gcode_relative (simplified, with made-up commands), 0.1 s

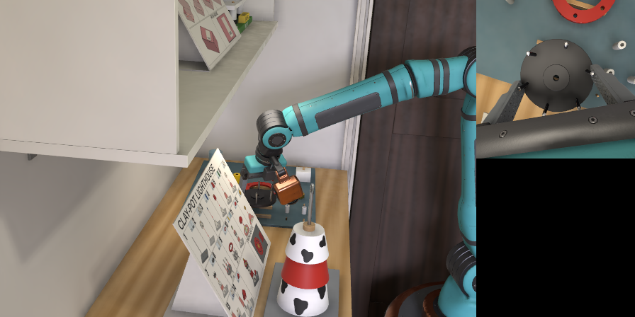R 634 313 850, 29 -19 -94, -55 -83 0, 96. Camera -151 1630 1557, 51 -78 -37, -83 -56 3

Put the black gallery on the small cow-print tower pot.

G91 G1 X-13.9 Y12.7 Z15.0 A0.0 B0.0 C0.0 S85.8
